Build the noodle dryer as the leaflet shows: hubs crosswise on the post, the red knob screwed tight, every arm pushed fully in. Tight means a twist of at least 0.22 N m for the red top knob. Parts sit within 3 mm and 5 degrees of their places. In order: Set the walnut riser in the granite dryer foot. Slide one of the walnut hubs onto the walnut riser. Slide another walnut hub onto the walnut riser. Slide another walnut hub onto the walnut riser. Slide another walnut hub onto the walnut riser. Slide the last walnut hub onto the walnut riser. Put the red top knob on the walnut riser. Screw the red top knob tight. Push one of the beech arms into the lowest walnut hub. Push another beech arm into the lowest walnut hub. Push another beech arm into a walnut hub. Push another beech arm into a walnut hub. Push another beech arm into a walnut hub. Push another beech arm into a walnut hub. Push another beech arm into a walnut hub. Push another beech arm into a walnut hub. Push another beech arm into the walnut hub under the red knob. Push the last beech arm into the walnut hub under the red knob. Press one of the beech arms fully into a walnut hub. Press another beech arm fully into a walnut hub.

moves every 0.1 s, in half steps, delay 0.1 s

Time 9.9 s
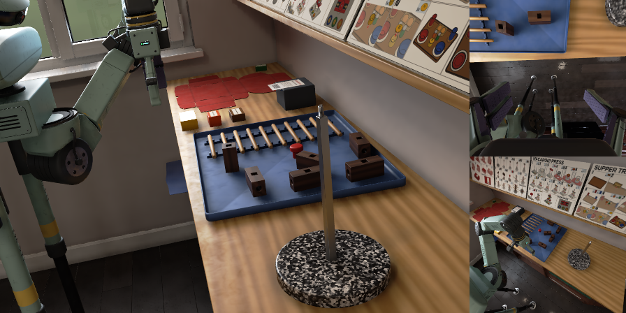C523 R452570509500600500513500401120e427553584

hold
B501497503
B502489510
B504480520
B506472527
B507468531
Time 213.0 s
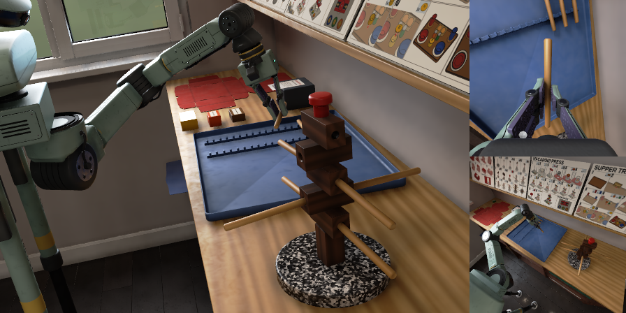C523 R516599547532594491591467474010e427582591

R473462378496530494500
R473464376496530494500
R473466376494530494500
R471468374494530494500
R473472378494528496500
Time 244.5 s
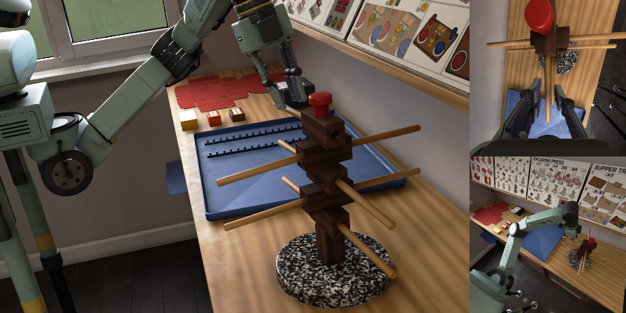C523 R516563465525596487407520471024e462554538

R469486592512546498500
R469504610518562498500e483532576
R475520622522574498500e481542582
R485536626522580500500e465534586
R491548622522582500500e447522586
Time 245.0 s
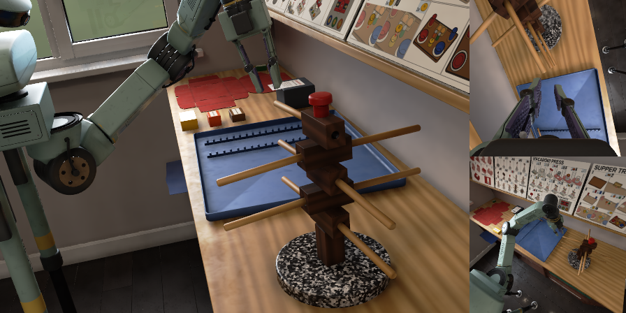C523 R509566495520597489408523531024e455561560

R499560620522582500500e441518577
R507564616522580502500e445516564
R513568618524582504500e454522556
R517568612524580502500e458518546
R521570610526580502500e466524538
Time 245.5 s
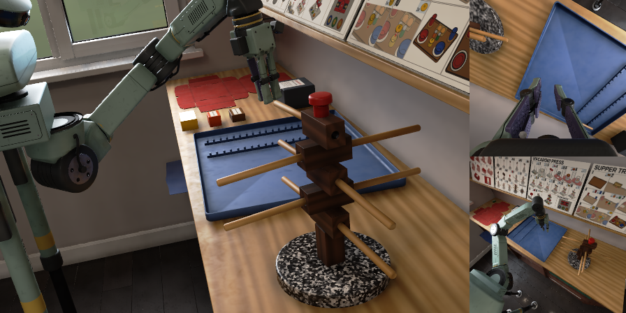C523 R511583526513599497456508589024e441566577

R527572610528580500500e464518534
R533572612530578498500e466524534
R535568608530576496500e474534532
R539570608532578494500
R543568606532576490500
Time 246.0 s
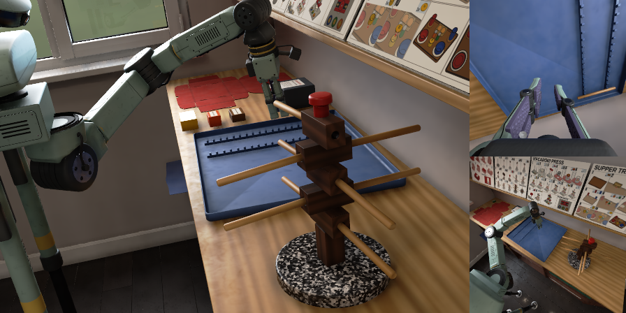C523 R519603557518598513527482595024e433575586

R549564604530574486500
R555562606528574484500
R559558603524572486500
R567556603520572488500
R573546595516568492500
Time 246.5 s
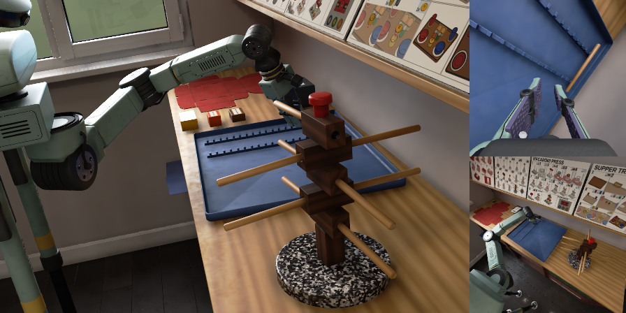C523 R534620585539591516576459551024e425589593

R577538589512564498500
R577528573508550504500
R570520555506536504500
R552510528506520502500
R532504512504508500500
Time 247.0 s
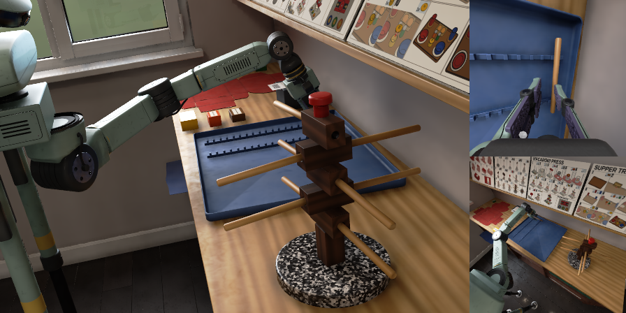C523 R552627603540592505591460513024e440593586

R518500504
hold
hold
R502500498
hold
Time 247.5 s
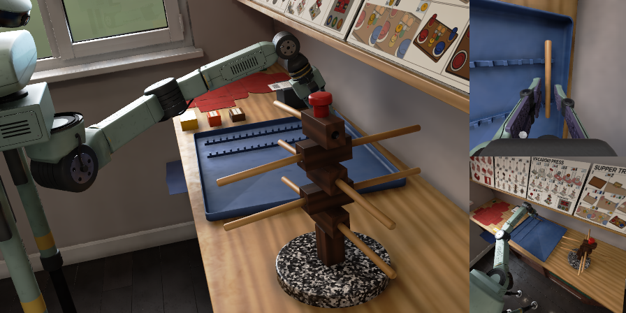C523 R554627604540591506590459512024e443593585

hold
R504510500
R510520500
R512524500
R510518500
R504508502
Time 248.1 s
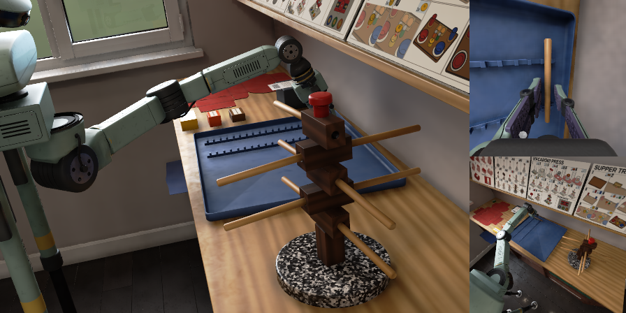C523 R556632604540591505591459512024e444595584

hold
R500500500
R500500500500500500476
hold
hold
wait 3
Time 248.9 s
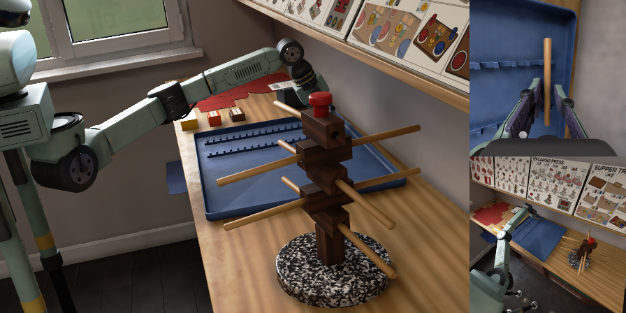C523 R556632604541591505590459512019e445595584

hold
hold
hold
hold
hold
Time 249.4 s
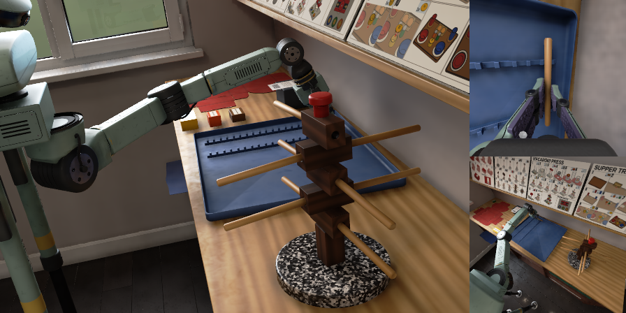C523 R556632604540591505591459512011e445595584

hold
hold
hold
R500488498
R496474496500500498500
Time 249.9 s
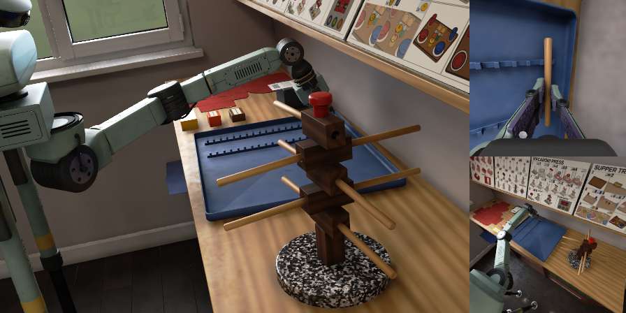C523 R556631604541591505590459512011e445595584

R486468482500500494500
R476466466500502488500
R469458440500502478500
R461448416500502470500e414516547
R457440398500504466500
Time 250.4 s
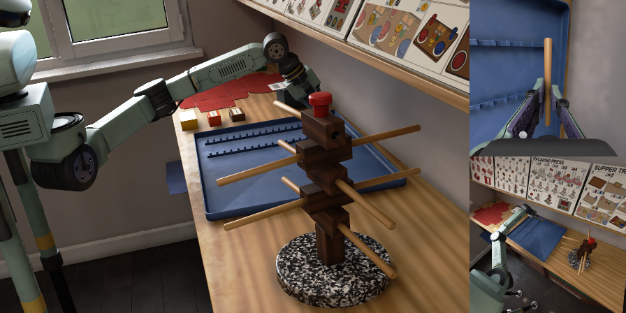C523 R549620592555583507583445511011e429595592

R459436392500506468500
R463434388498504476500
R467432390498504482500
R469432392498504486500
R469428390498504488500
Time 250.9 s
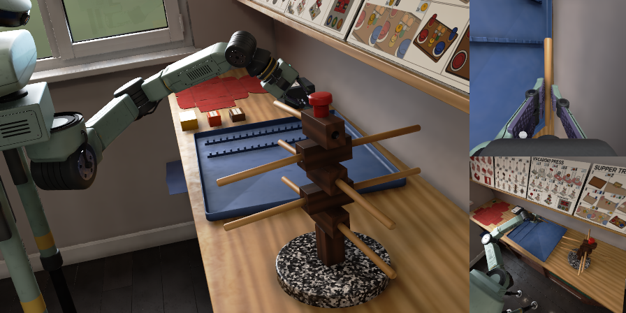C523 R539602562572569505569428508011e419592596

R471428392498504492500
R473430392498504496500
R473432390496504498500e536452474
R471434388496504498500
R471436388498504498500
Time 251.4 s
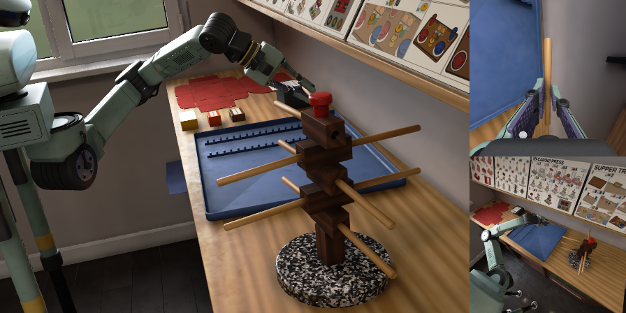C523 R532583532576565501565425507011e426578590

R471438388498506498500
R471442386496506498500
R469446382496506498500e564470447
R469450378496506500500e581486439
R471454376494506500500e583486429
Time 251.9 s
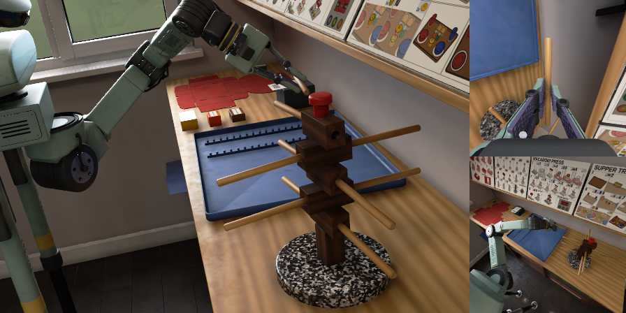C523 R524568500576564495565424506011e441567577

R471458376496504500500e569470421
R471464376496504500500e569476413
R473470376496504500500e559474407
R475474374496502500500e549466400
R477480374496500500500e551476388
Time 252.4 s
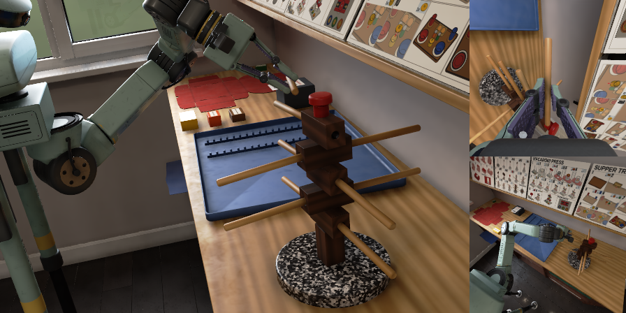C523 R517559466576565491565425507011e459559552

R481486370498498502500e543476378
R489496370498496504500e531478372
R491500368498492504500e529490360
R499506370500488504500e517494356
R509514370502486506500e499490350
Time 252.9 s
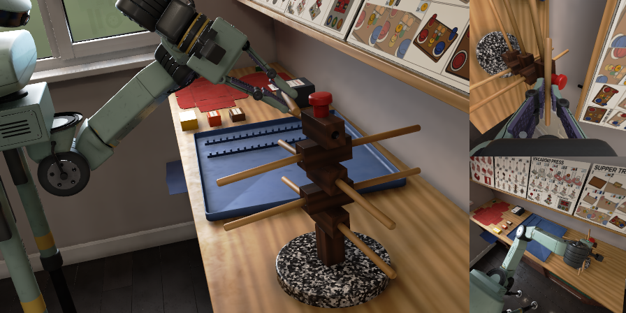C523 R514557430573568495568428512011e468554515

R523522376504482506500e485496350
R537526390504480504500e477508352
R551530410506478502500
R563532437510480502500
R568530465510482500500
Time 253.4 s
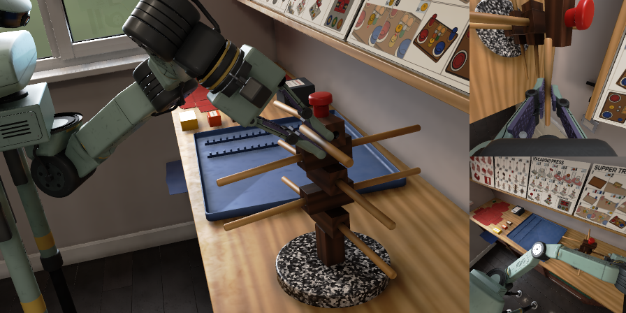C523 R525564403568572514569431521011e461557474

R572528487510482498500
R560522505508488498500
R538512514504494498500
R522504516
R512502510
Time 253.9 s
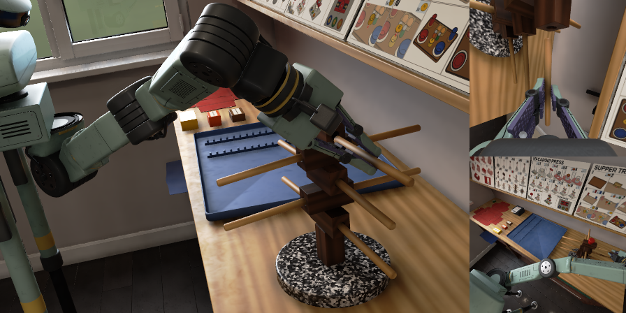C523 R537569404566571524566429524011e455562460

hold
hold
hold
hold
R500500504
R498500508
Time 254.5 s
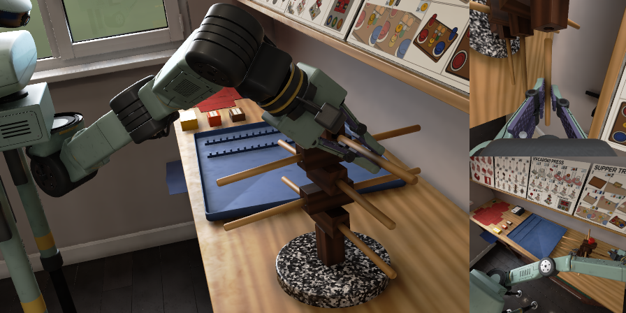C523 R537569404566571524566429524011e456562461

R498498512
R496500512
R496500510
R496500510
R496500510502500502500
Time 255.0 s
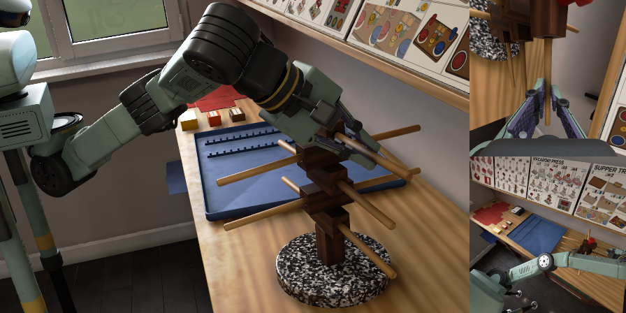C523 R536569407566571524566429524011e459561467

R496502512
R496502512
R496500512
R498500512
R496500510
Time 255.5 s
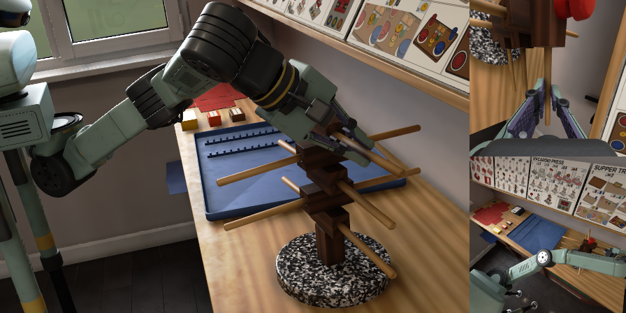C523 R535569410566571525567429524011e461560472

R496500510502500500500
R496500510
R496500510
R498500512
R496500512
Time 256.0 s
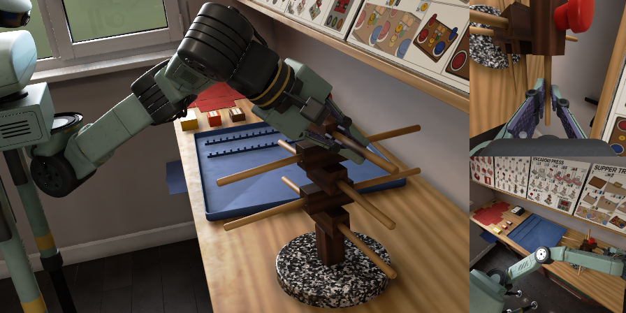C523 R534569413566571525567429523011e463559476

R498502508502498502500
R500502502504498502500
R500502502506500502500
R498502502
hold
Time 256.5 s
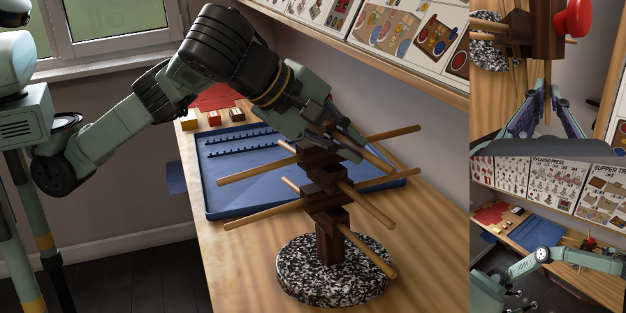C523 R534570414566571527567429521011e463559476

hold
R500500502
R500500500
hold
R500500500500500500513
hold
R500500502
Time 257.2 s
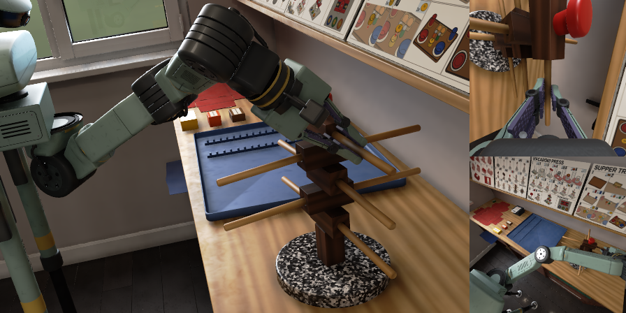C523 R534570414565571527567429521012e463559476

hold
hold
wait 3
R500500500500500500476
hold
hold
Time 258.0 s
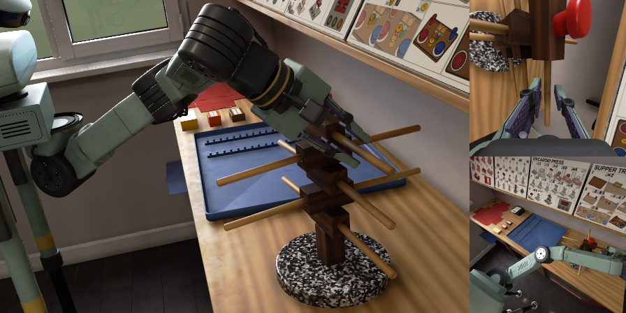C523 R534570414565571527568429521023e463559476

hold
hold
hold
hold
hold
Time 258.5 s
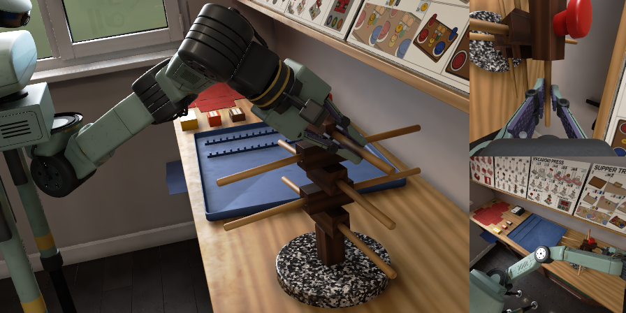C523 R534570414565571527568429521011e463559476

R500500500500498500500
hold
R500500500500498500500
hold
R500500500500498500513
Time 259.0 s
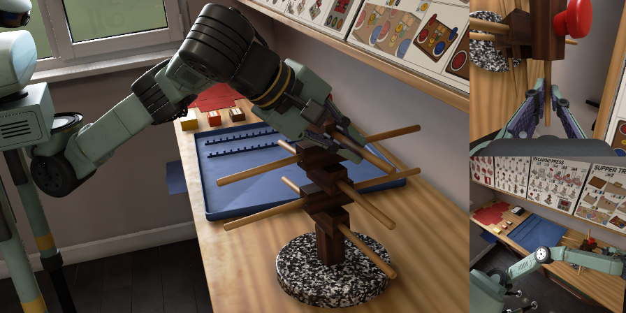C523 R534570414565571528567429522011e463559475

hold
hold
hold
hold
hold
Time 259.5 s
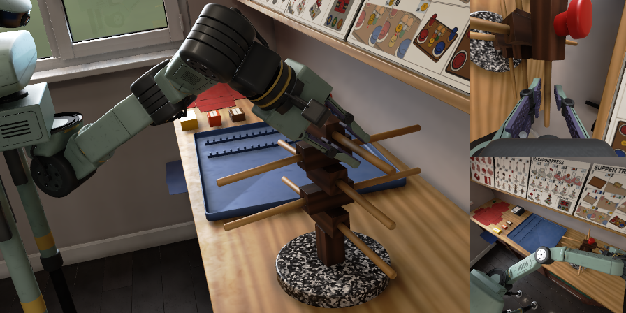C523 R534570414565571528567429523024e462559475

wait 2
R490490496
R480478492500502500500
R470472496500512500500
R466476508498522502500
R462482528498538504500
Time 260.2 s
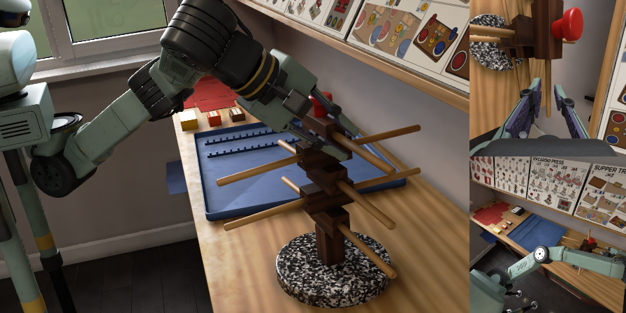C523 R528565413567571522569430517024e462556480

R456488544498554506500e539492640
R449500564500568506500e551530660
R443508578500580506500e548558674
R445522582500584506500e535576670
R445536582500586504500e515584668
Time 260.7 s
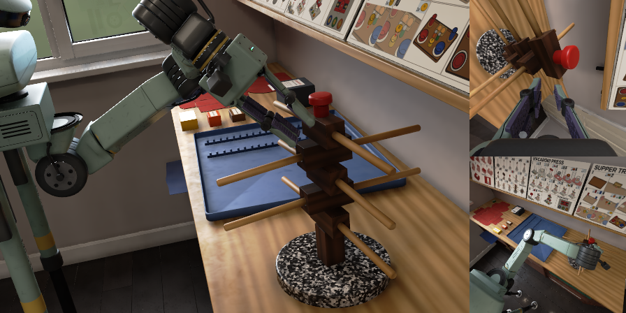C523 R514565430564573478568432471024e473564522

R447558574498584502500e507610648
R451572560496582500500e505638614
R466578534494572500500
R476582512494562502500
R488574486496546502500
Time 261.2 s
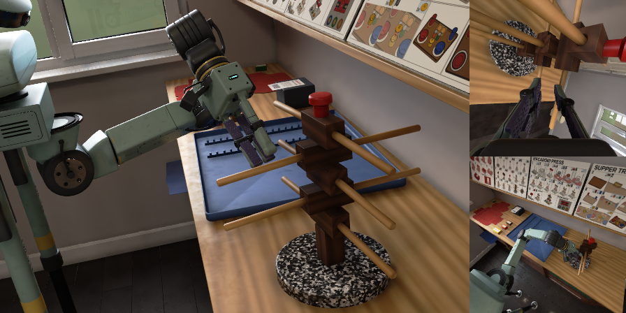C523 R503584442535571439533430437024e474597550

R498566470498534502500
R502544470500518502500
R504524480500506502500
R504510490
hold
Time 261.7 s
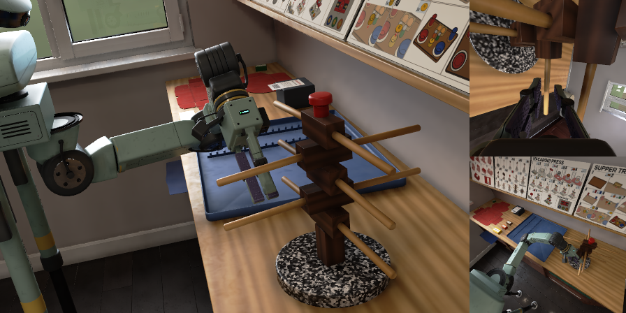C523 R503594436524571434524429433024e475607547

R500502498
hold
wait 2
R502506494500502498500
R504514488
R506522484502500496500
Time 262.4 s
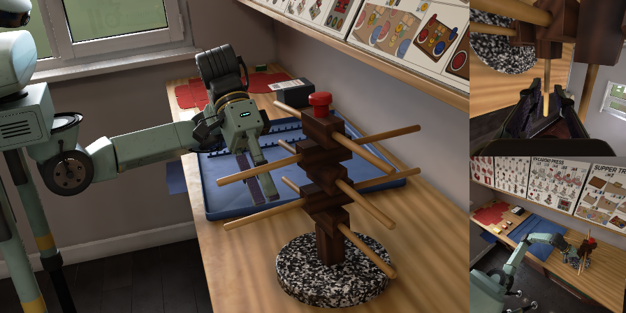C523 R503596435524571433523429433024e475607546

R506524482502500496500
R506518484500502496500
R504514488
hold
hold
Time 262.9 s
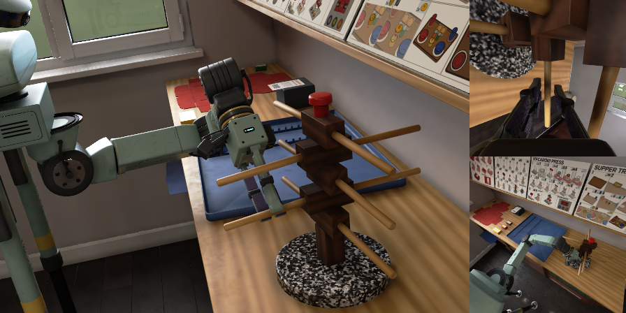C523 R505601431525570434520429432024e476609545

R500500500500500500476
hold
R500500500
hold
hold
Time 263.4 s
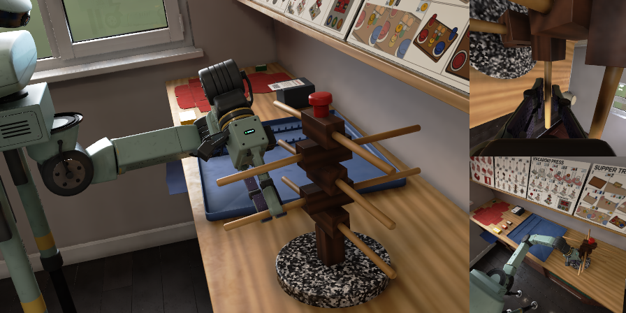C523 R505601431525570434520429432011e476609545

hold
hold
hold
hold
hold
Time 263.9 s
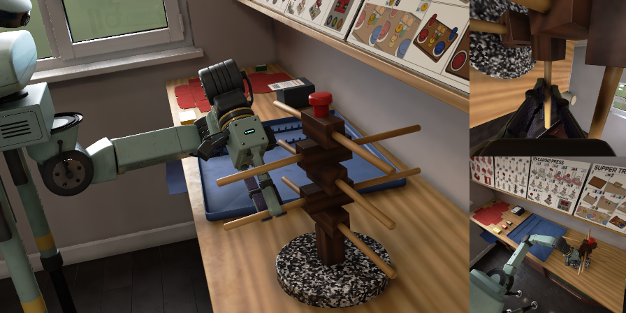C523 R505601431525570434520429432010e476609545

R502500500500496500500
R502500498
R502500498502496500500
R502500500500498498514
hold
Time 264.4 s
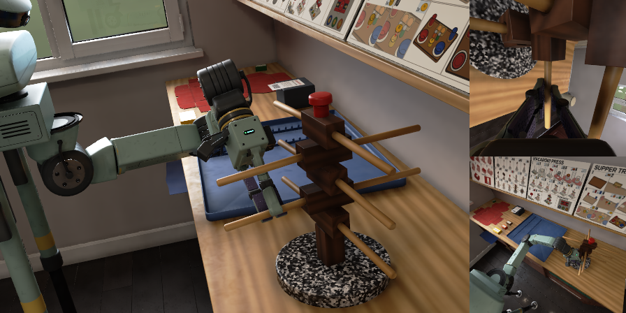C523 R505601431527571435522430432010e476608545

R500500500500500500500
hold
R500500500
hold
hold
hold
